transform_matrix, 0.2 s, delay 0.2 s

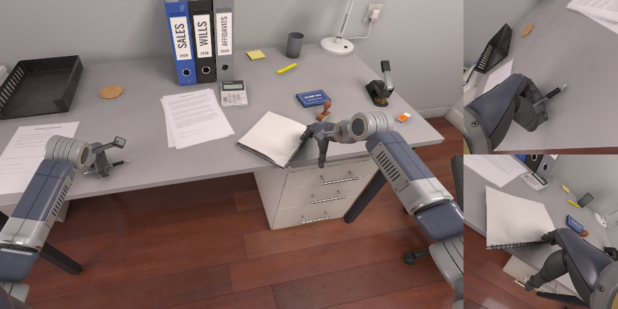R 648 -205 28, 0 7 -100, 94 34 3, 96, tips 15 -12 123, 21 106 124, 4 106 125, -13 107 122, -28 104 102. L 542 438 -5, 1 0 -100, -88 -48 0, 2, tips 17 -34 106, 19 -58 107, 6 -43 73, -10 -40 65, -22 -39 59. Camera 109 7 607, 65 5 -76, 8 -100 0
right matrix: -0.345 0.939 0.003 0.648 0.936 0.344 0.071 -0.205 0.065 0.027 -0.997 0.028; gripper: 0.096; thumb: 0.015 -0.012 0.123; index: 0.021 0.106 0.124; middle: 0.004 0.106 0.125; ring: -0.013 0.107 0.122; little: -0.028 0.104 0.102
left matrix: 0.477 -0.879 0.005 0.542 -0.879 -0.477 -0.001 0.438 0.003 -0.004 -1.000 -0.005; gripper: 0.002; thumb: 0.017 -0.034 0.106; index: 0.019 -0.058 0.107; middle: 0.006 -0.043 0.073; ring: -0.010 -0.040 0.065; little: -0.022 -0.039 0.059

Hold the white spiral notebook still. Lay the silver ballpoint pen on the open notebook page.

right matrix: -0.346 0.938 -0.025 0.646 0.936 0.347 0.066 -0.204 0.071 0.000 -0.997 0.021; middle: 0.005 0.106 0.126
left matrix: 0.477 -0.879 0.004 0.543 -0.879 -0.477 -0.001 0.438 0.003 -0.003 -1.000 -0.005; gripper: 0.000; thumb: 0.018 -0.037 0.105; index: 0.019 -0.055 0.106; middle: 0.006 -0.043 0.069; ring: -0.010 -0.040 0.061; little: -0.020 -0.040 0.055
